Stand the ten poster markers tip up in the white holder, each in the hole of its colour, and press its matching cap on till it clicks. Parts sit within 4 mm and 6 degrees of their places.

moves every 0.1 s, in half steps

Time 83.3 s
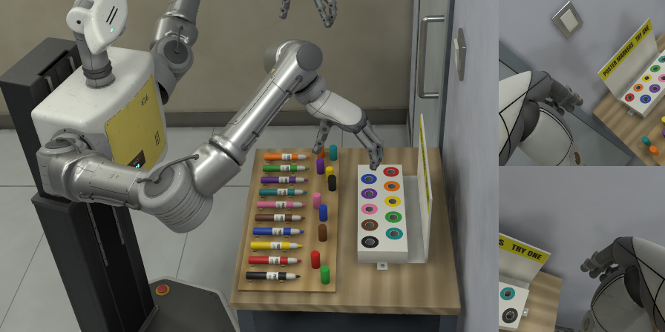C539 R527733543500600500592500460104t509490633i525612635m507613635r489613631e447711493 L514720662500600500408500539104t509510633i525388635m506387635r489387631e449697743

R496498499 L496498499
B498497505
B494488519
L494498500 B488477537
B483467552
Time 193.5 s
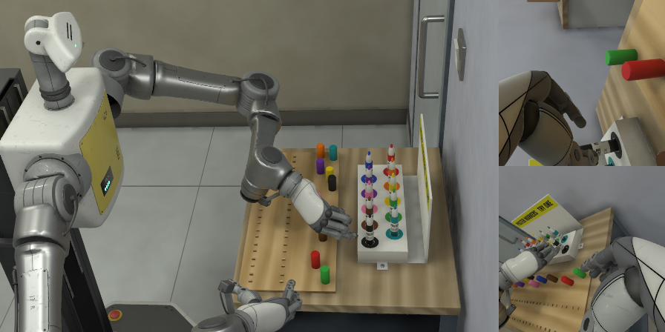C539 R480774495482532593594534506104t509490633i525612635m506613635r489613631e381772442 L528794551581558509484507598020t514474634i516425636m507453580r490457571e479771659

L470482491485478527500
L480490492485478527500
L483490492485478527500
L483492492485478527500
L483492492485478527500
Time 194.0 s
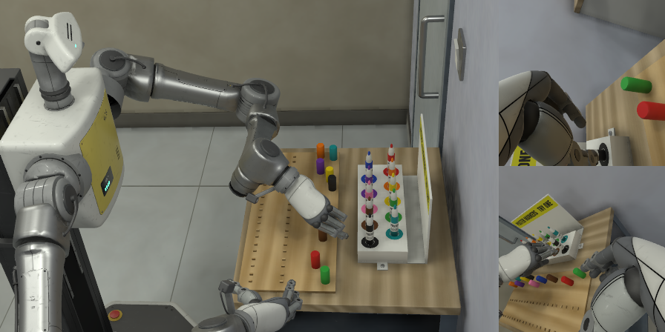C539 R480774495482532593594534506104t509490633i525612635m506613635r489613631e381772442 L521792549560579514461513591020t514474634i516424636m507453580r490457571e479772652

L484492493485478527500
L484492493485478527500
L483492495485478527500
L483492495485478527500
L484492493487478526500
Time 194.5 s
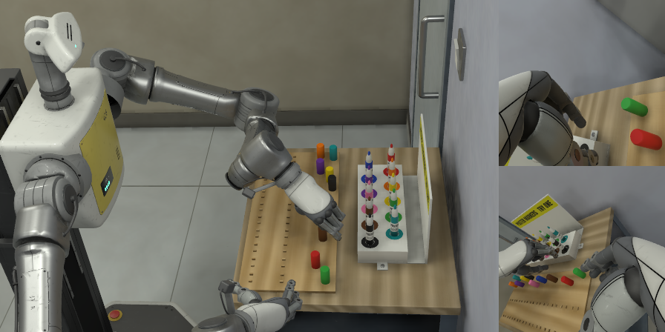C539 R480774495482532593594534506104t509490633i525612635m506613635r489613631e381772442 L517791547535593512441512580020t514474634i516424636m507453580r490457571e478774646

L484492493487478526500
L483494495485478527500
L483498495485478527500
L483514498485480527500
L480530501487480526500
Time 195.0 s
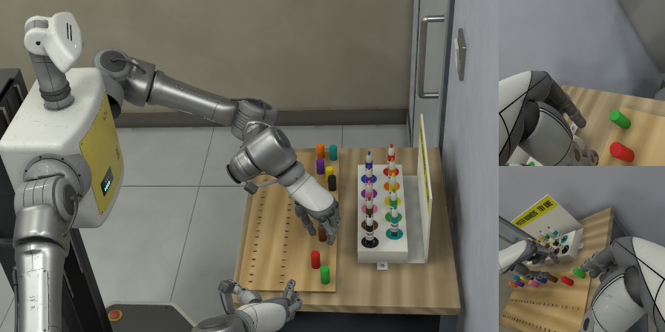C539 R480774495482532593594534506104t509490633i525612635m506613635r489613631e381772442 L512793545510599505425504566020t514474634i516424636m507453580r490457571e476778640

L480542504488482522500e484534499
L483544503492488514500
L489530503496494507500
hold
hold
hold
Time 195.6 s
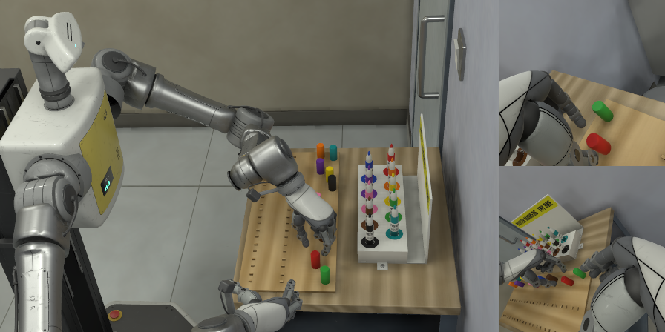C539 R480774495482532593594534506104t509490633i525612635m506613635r489613631e381772442 L509801545500600500420500559020t514474634i516424636m507453580r490457571e473785641

L499512501t501495500i500506500
L499526501499500501500t501494500i500508500
L499530501t501494500i501508499
L499520501t501495500i501508499
L499510501t501496500i501507500
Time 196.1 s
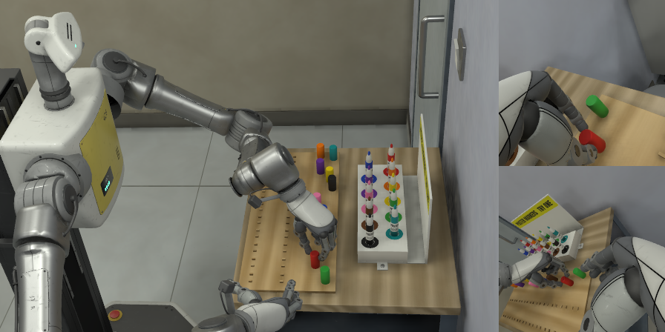C539 R480774495482532593594534506104t509490633i525612635m506613635r489613631e381772442 L509806545500600500420500559009t516468635i517433636m507453580r490457571e471788641

Lt500499499i500502499
Lt500498499i500501499m500500499r500500499
L497500503m500500498r500500498
Lm500501497
Lr500500498
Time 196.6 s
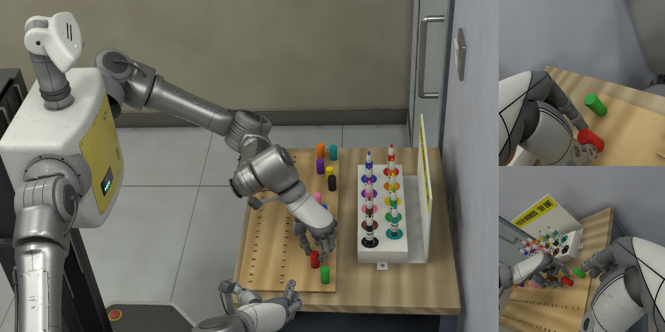C539 R480774495482532593594534506104t509490633i525612635m506613635r489613631e381772442 L509806545500600500420500559008t516468634i517434635m507453578r490457570e471788641

hold
hold
L499470501
L500438503
L505408510
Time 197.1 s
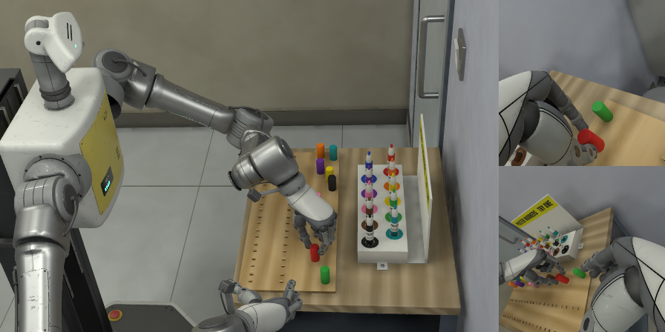C539 R480774495482532593594534506104t509490633i525612635m506613635r489613631e381772442 L509799545500600500420500559008t516468634i517434635m507453577r490457568e472785641

L514398524
L531408548
L551430572
L563442585
L564446587e516460559
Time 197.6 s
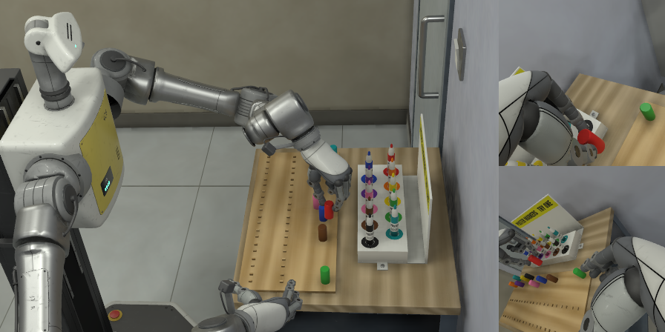C539 R480774495482532593594534506104t509490633i525612635m506613635r489613631e381772442 L519781557500600500420500559008t516468634i517434635m507453577r490457568e478774648

L563446585
L561450587
L564462590
L567476592
L570488595
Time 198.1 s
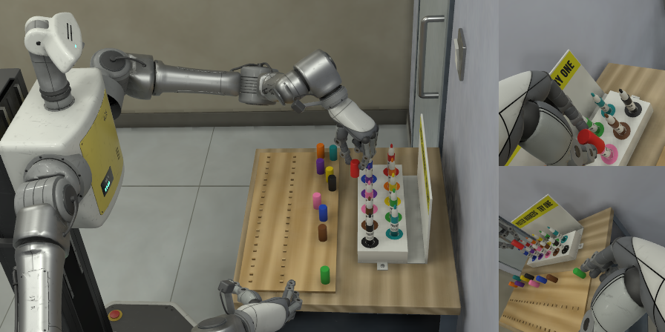C539 R480774495482532593594534506104t509490633i525612635m506613635r489613631e381772442 L537770582500600500420500560008t516468634i517434635m507453577r490457568e480766662

L569496597
L569500597
L567502595500500497500
L567502595
L564504590
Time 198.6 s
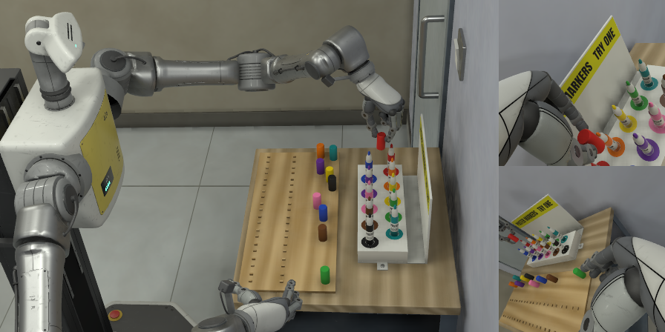C539 R480774495482532593594534506104t509490633i525612635m506613635r489613631e381772442 L556770606500600500420500560008t516468634i517434635m507453577r490457568e479762674

L548516569
L528528543
L511524518
hold
hold
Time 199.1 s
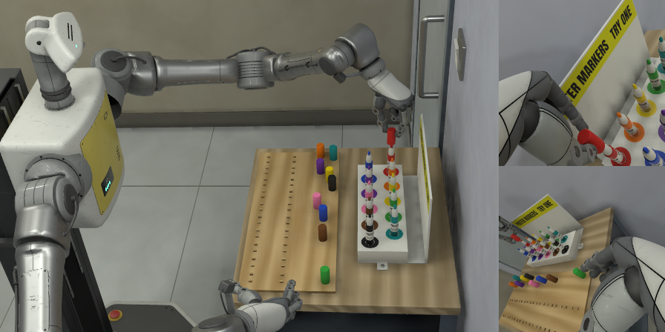C539 R480774495482532593594534506104t509490633i525612635m506613635r489613631e381772442 L562775614500600500420500560008t516468634i517434635m507453577r490457568e478763677

hold
L497498503
hold
hold
L497498503
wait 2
L499506501497500497500t500499500i500501500
L499518501494500495500t500499500i500501500
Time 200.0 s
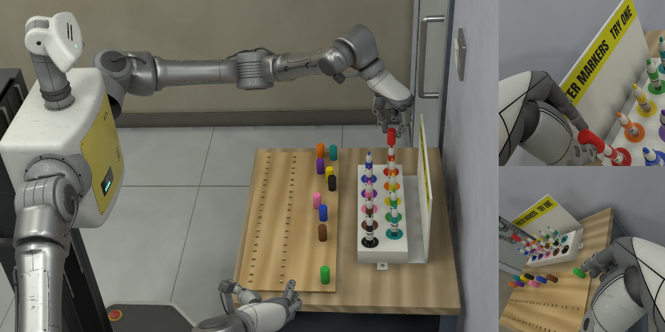C539 R480774495482532593594534506104t509490633i525612635m506613635r489613631e381772442 L562775614501600499420501560008t516468634i517434636m507453577r490457568e477763677

L497532503t500501500i500499500
L497540503
L499532501t500501500i500498500
L499520501t500502500
Lt499505500i499494500m500500501
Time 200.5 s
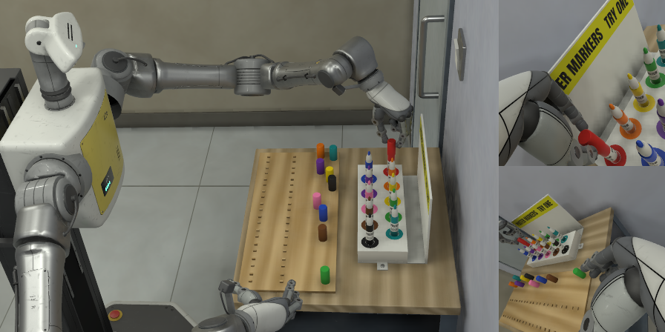C539 R480774495482532593594534506104t509490633i525612635m506613635r489613631e381772442 L562783614503600497420504559011t515470634i517432636m507453577r490457568e475769678

L497498503t499505500i499493500m500500502r500500502
L497474503
L495452506499502499500t500501500i500497500r500500502
L471444519500510500500m500500501
L445452539500518500500
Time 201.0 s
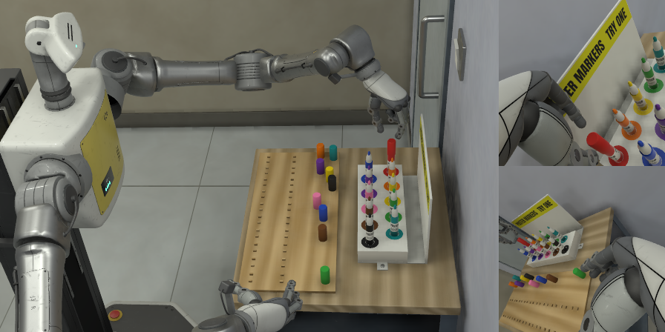C539 R480774495482532593594534506104t509490633i525612635m506613635r489613631e381772442 L558775616503600497422504563019t515474634i516425636m507453580r490457571e476766680

L424470558501526501500
L415486565501530501500
L412502565502532504500
L413516564502530504500
L416534561502528504500
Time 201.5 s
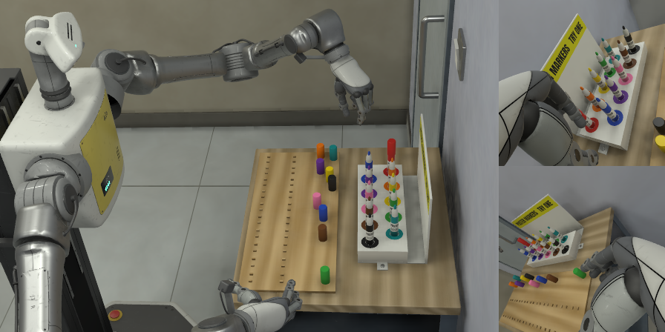C539 R480774495482532593594534506104t509490633i525612635m506613635r489613631e381772442 L537774631503600498441503580019t514474634i516425636m507453580r490457571e466769699

L420548557502528504500
L426560554502526504500
L431566551502524504500
L444572543500524503500
L459574530500524503500
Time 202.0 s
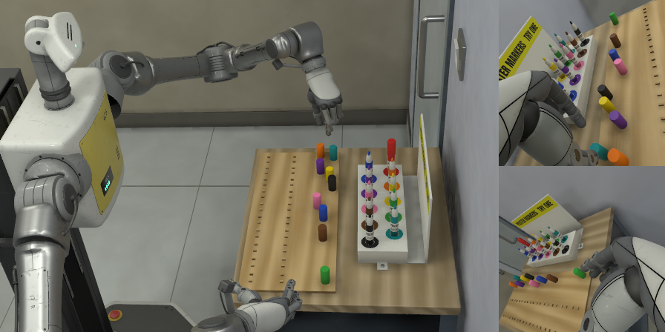C539 R480774495482532593594534506104t509490633i525612635m506613635r489613631e381772442 L521791643501600499460502592019t514474634i516425636m507453580r490457571e450778714

L477568516501520501500
L490556507503514503500
L494532503501508501500
hold
L497500503
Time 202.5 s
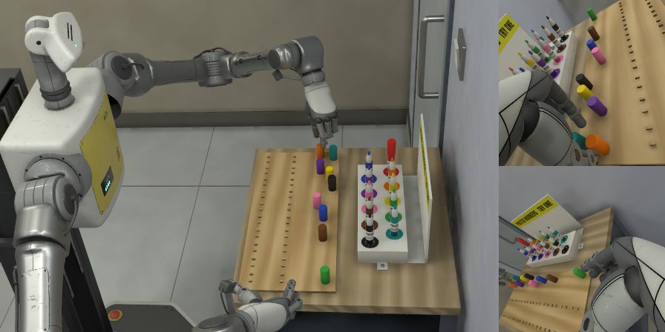C539 R480774495482532593594534506104t509490633i525612635m506613635r489613631e381772442 L519800644501600500468500595019t514474634i516425636m507453580r490457571e446783715

L499498501
hold
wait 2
L499498499
hold
hold
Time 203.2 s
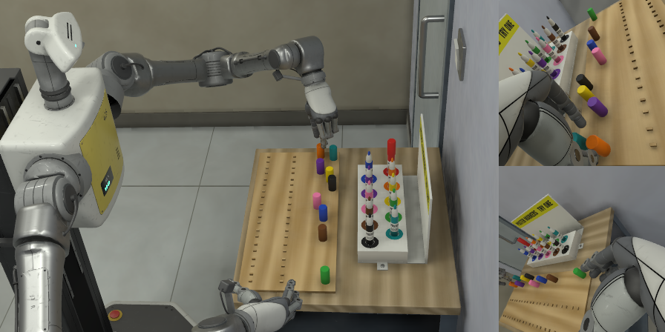C539 R480774495482532593594534506104t509490633i525612635m506613635r489613631e381772442 L519800644501600500468500595019t514474634i516425636m507453580r490457571e447783715

hold
L499514504t501496500i500504500
L499530504499500501500t501494500i500506500
L499532504i500506500
L500522503t501496500i500506500
